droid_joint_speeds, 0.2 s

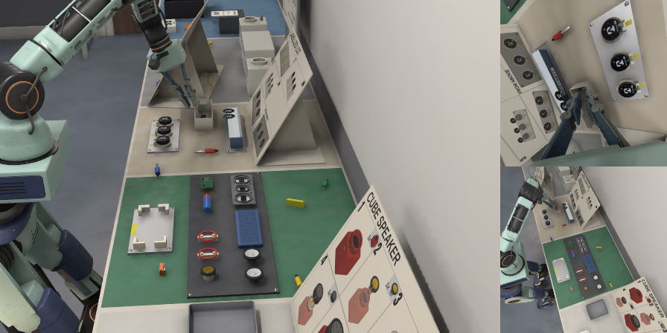R joints -34 55 44 87 -69 60 21, 393 499 94, 38 0 -93, -92 10 -37, 13. Torso joints 370. Base. Camera 466 -1456 894, 5 88 -47, 100 -6 -2

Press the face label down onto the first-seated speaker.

[0.17, 0.07, 0.00, -0.29, 0.56, -0.04, 0.87, 0.91, -0.001, 0.000, 0.000, 0.00]
